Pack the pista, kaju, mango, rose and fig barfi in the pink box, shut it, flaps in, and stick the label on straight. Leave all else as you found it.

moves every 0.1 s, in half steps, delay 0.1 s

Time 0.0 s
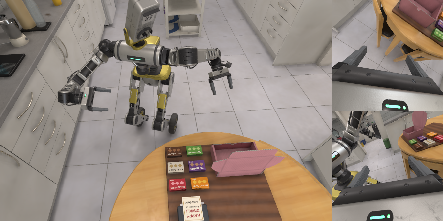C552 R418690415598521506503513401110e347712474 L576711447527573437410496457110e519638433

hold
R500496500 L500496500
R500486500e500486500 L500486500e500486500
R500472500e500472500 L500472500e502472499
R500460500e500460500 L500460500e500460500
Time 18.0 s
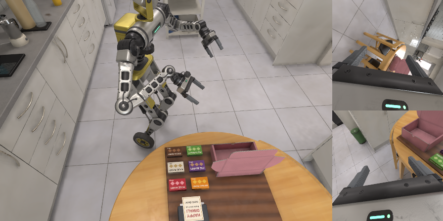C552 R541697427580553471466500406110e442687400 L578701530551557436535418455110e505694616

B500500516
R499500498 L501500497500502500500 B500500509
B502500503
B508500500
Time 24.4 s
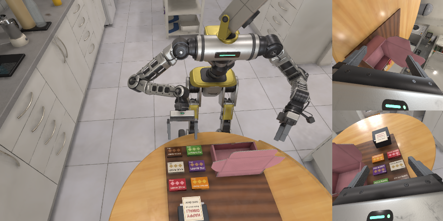C552 R512698359500554416400500500097e453687442 L621701358456557431469418452110e678694455

R536560521517496500500
R544574526520496501500
R546580529523494502500
R545576530523494502500
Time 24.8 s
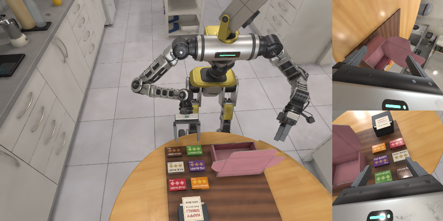C552 R519709363502563422400500497096e457692441 L621701358456557431469418452110e678694455

R540568526520494501500
R530550519514496500500
R518530512509498499500
R509514506
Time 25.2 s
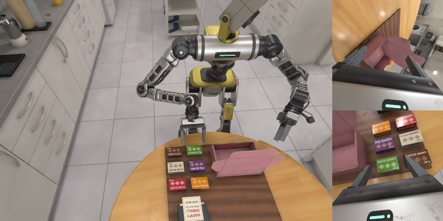C552 R527724368505573432400500493096e463698440 L621701358456557431469418452110e678694455

hold
R500500500
hold
R500500500
R499508496
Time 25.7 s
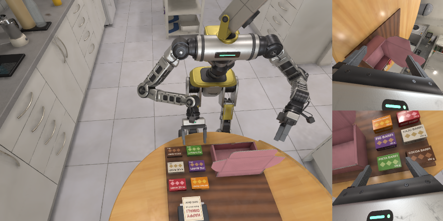C552 R528725369505574433400500493096e464699440 L621701358456557431469418452110e678694455

R500520490501500502500e508508504
R502534484
R502540482
R502540482
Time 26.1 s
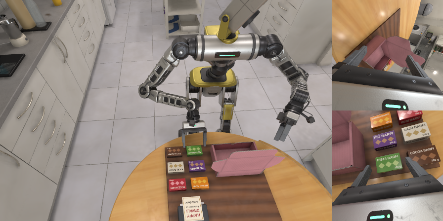C552 R528731366504575433400500493096e465700441 L621701358456557431469418452110e678694455

R502532484
R500522490
R501514494
R501508497
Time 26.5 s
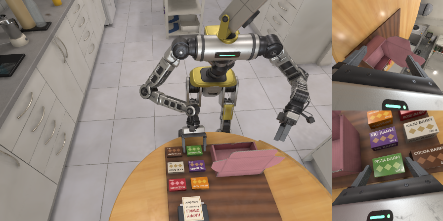C552 R529737363504574433400500493096e467701441 L621701358456557431469418452110e678694455

hold
hold
R500498500500500500480
hold
hold
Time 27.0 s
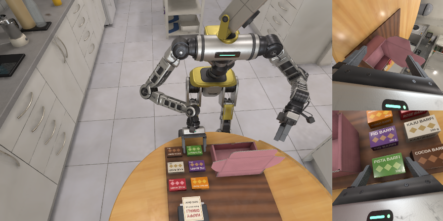C552 R529737363504575433400500493085e467701441 L621701358456557431469418452110e678694455

R500500500
hold
R500500500500500500496
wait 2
R500490500
R499474503
R504450502
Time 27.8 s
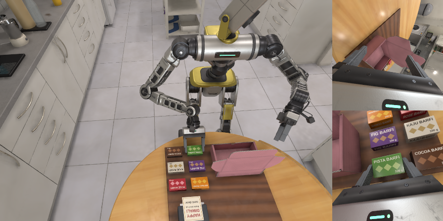C552 R529736363504575434400500493079e467701441 L621701358456557431469418452110e678694455

R510430500
R523422499
R539428493
R560450481e565520446
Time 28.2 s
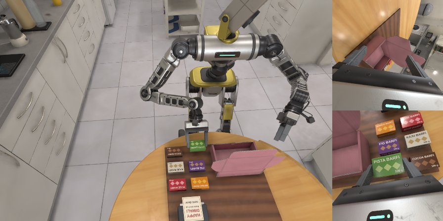C552 R532722363504575434400500493079e468700435 L621701358456557431469418452110e678694455

R579474473e582524447
R590492468e589520447
R595498465e591512448
R597500465e591504456
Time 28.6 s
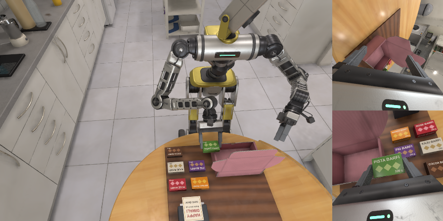C552 R549717357504575434400499493079e484704424 L621701358456557431469418452110e678694455

R599500467e590498461
R597502465
R597502465
R591500467
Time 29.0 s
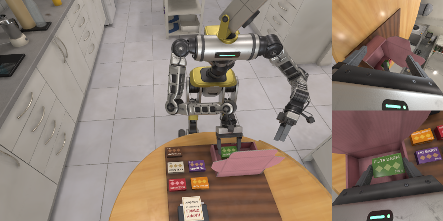C552 R569717349504575434400499493079e504704414 L621701358456557431469418452110e678694455

R584500470
R562502477
R540502488
R517502493
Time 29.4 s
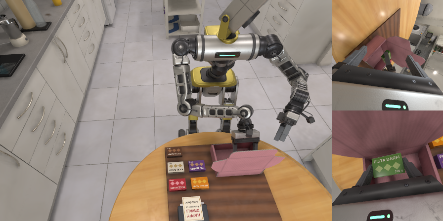C552 R585717344504575434400499493079e519699409 L621701358456557431470418452110e678694455

hold
hold
hold
hold
R499514498
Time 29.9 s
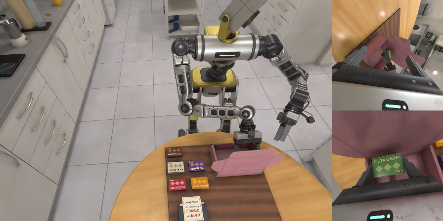C552 R586717343504575433400500493079e521698408 L621701358456557431470418452110e678694455

R498532494
R499554488
R500564486
R499562491
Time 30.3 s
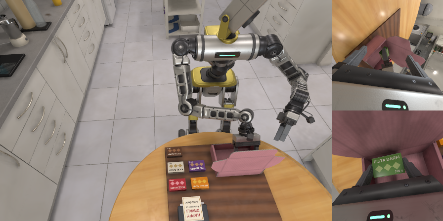C552 R586724342504575434400500493079e521699409 L621701358456557431469418452110e678694455

R499550496
R500536500499498498500
R500524500499500498510e501510512
R500512500500500500509
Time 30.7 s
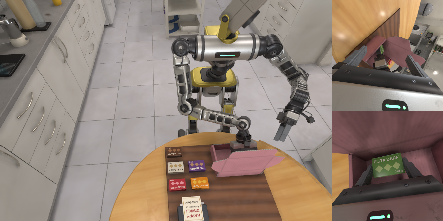C552 R586735340505574433400500493079e520701411 L621701358456557431469418452110e678694455

hold
hold
hold
hold
R500490500
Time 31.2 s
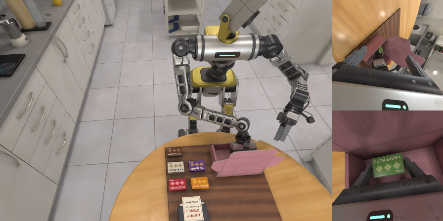C552 R586737340505574433400500493088e521702412 L621701358456557431469418452110e678694455

R499478503
R498458508
R497438517
R486428526
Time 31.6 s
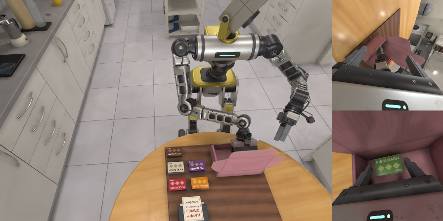C552 R586730342505574433400500492088e520702412 L621701358456557431469418452110e678694455

R472432531503500501508
R445454523510500500500
R421476512513500501500
R403494503517500503500e435506508
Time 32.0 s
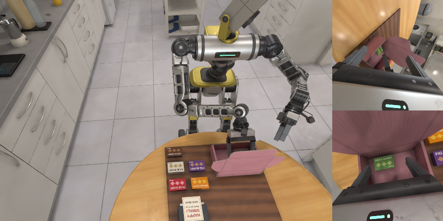C552 R578718347505577436400500492096e515701410 L621701358456557431470418452110e678694455

R396502500518500502500
R393504500518502502500
R391504499518502502500
R392504501518500502500
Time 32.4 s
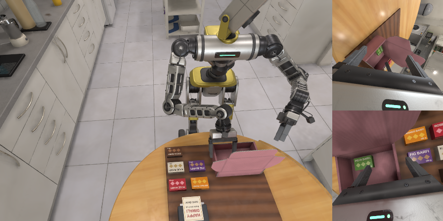C552 R556718348504584447400500493096e500702412 L621701358456557431469418452110e678694455

R393504500516500502500e433492519
R394506497513500501500e436492524
R395512494511500502500e434490528
R395520494e433488533
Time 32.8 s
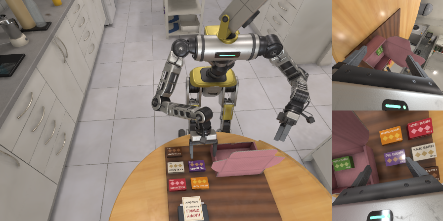C552 R533719347504590456400500492096e485700416 L621701358456557431470418452110e678694455

R398524492e436488541
R401526492e441488542
R409524494
R432518495
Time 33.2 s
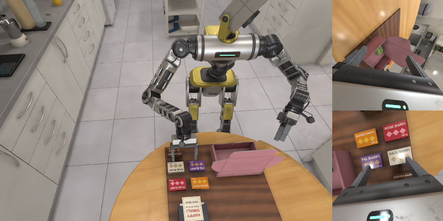C552 R511724346503591458400500492096e472697424 L621701358456557431469418452110e678694455

R458510495
R481506496
hold
hold
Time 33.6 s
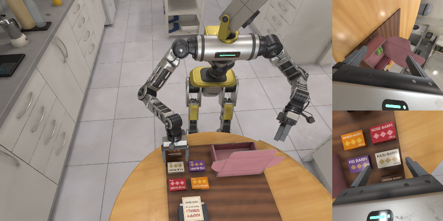C552 R503726345503591458400500492096e466695428 L621701358456557431470418452110e678694455

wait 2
R501508497
R500520493
R500534486502502499500
R500542483
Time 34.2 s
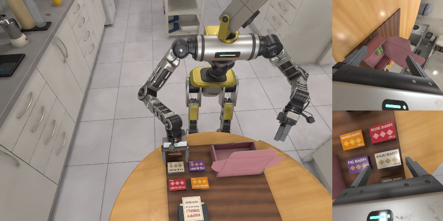C552 R503728345503591458400500493096e467696428 L621701358456557431469418452110e678694455

R500540483
R500532486
R499522488
R500514493
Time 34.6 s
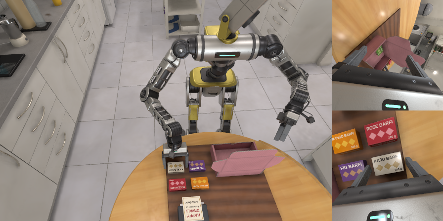C552 R503736341503591458400500493096e469697427 L621701358456557431469418452110e678694455

R501506497
R502502499
hold
R500500500500500500480
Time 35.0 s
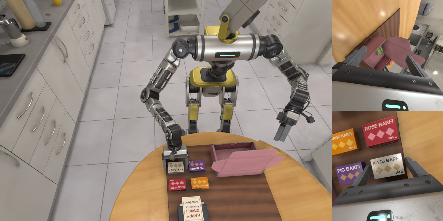C552 R504738340503591458400500493096e470697427 L621701358456557431469418452110e678694455

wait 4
R500500500500500500496
hold
hold
R500488500
R501474502
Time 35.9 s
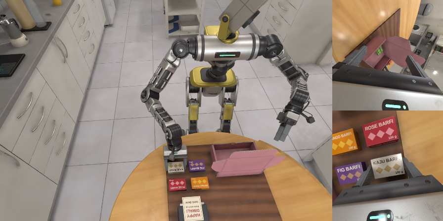C552 R504738340503591458400500493079e470697427 L621701358456557431469418452110e678694455

R514454503e503498491
R531444506
R558444507
R581452506
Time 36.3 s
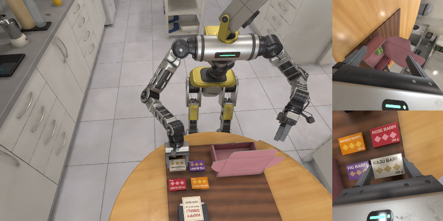C552 R507730341503591458400500493079e470697425 L621701358456557431469418452110e678694455

R595458505
R598460506e561506459
R600468509e566506462
R601478514500498500500e568506468
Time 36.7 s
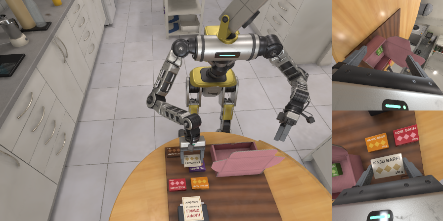C552 R525720342503591458400500493079e481697416 L621701358456557431469418452110e678694455

R603488520
R605496523
R603500524
R603500524
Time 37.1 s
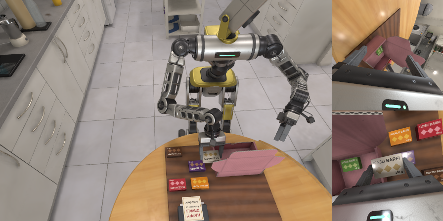C552 R547717346503591458400500493079e495698410 L621701358456557431469418452110e678694455

R604500526e578502491
R604502526e582500496
R599502525e577496496
R591500523
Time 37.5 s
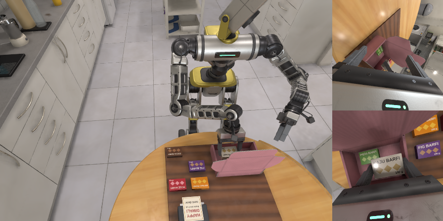C552 R569718351503591458400500493079e512698407 L621701358456557431469418452110e678694455

R569500516
R544500511499500498500
R519500507
R506500501
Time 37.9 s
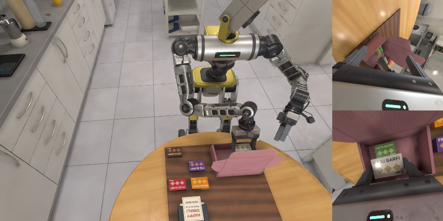C552 R584718354503591458400500493079e523697407 L621701358456557431470418452110e678694455

hold
hold
R500514500
R500534500
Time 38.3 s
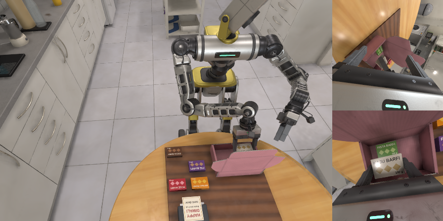C552 R585718354503591458400500493079e524697407 L621701358456557431469418452110e678694455

R501554502
R501566502
R503562501
R500550500
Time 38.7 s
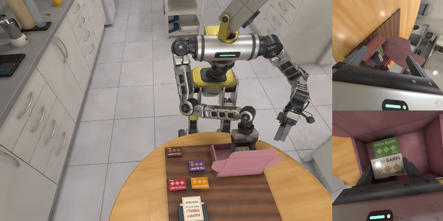C552 R585728354503591458400500493079e522699409 L621701358456557431469418452110e678694455

R500534500
R500524500500500500510
R500512500500500500509
hold
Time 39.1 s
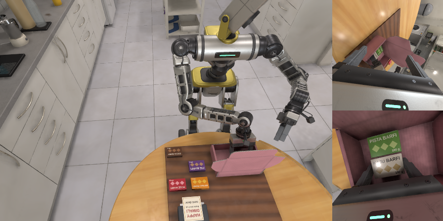C552 R586737354503591458400500493088e522701411 L621701358456557431469418452110e678694455

hold
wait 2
R500492500
R500480500
R500456500e510492493
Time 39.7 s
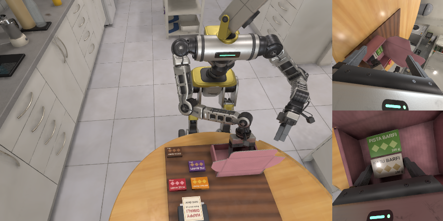C552 R586737354503591458400500493088e522701411 L621701358456557431469418452110e678694455

R499436498
R491424497498500501500
R477426494494500502508
R449448489487500499500
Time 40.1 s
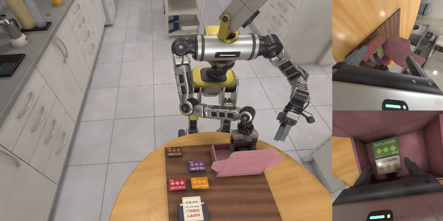C552 R585724354503590457400500493088e522699409 L621701358456557431469418452110e678694455

R423470482482500498500
R406488479477500498500
R401494475476500500500e404518526
R397498476476502500500
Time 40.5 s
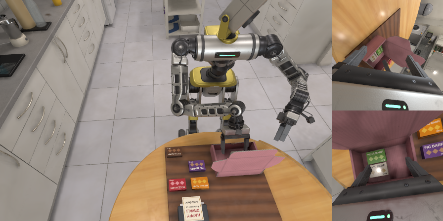C552 R570716351504584446400500492096e509700409 L621701358456557431470418452110e678694455

R397496476474500498500
R398496475474500498500
R401500475477500498500
R414512469480500499500
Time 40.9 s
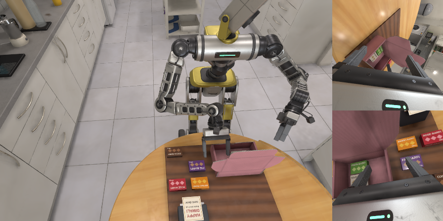C552 R546715345505571430400500493096e482700419 L621701358456557431470418452110e678694455

R430526461484500498500e448494538
R452544450492500498500
R471554447
R485548457
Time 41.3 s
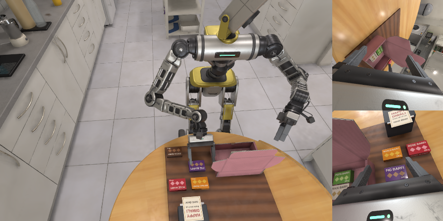C552 R533721338506565424400500492096e475700424 L621701358456557431469418452110e678694455

R493530471
R497514488
hold
hold
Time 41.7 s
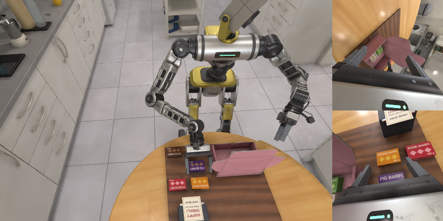C552 R531728331506565424400500492096e476700423 L621701358456557431469418452110e678694455

hold
hold
R500506490
R502512477498502501500
R501518463
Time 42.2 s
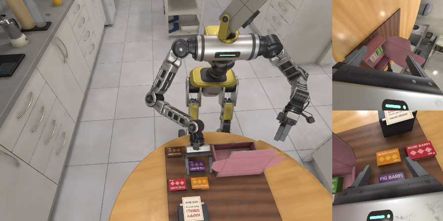C552 R531729330506565424400500493096e478700422 L621701358456557431469418452110e678694455

R502524457
R501530463
R500530476
R501522487
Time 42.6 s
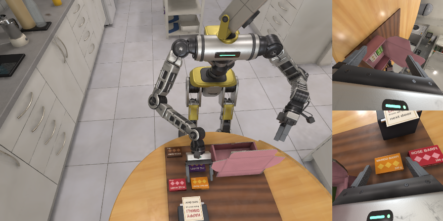C552 R531733323505564424400499493096e481700419 L621701358456557431469418452110e678694455

R500514493
R501508497
hold
hold
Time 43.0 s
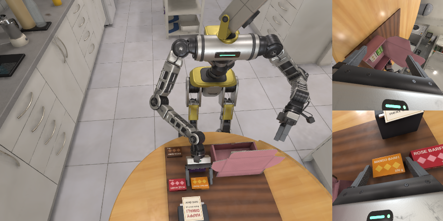C552 R531737320505564423400499493096e483700418 L621701358456557431469418452110e678694455

R500500500500500500480
hold
hold
hold
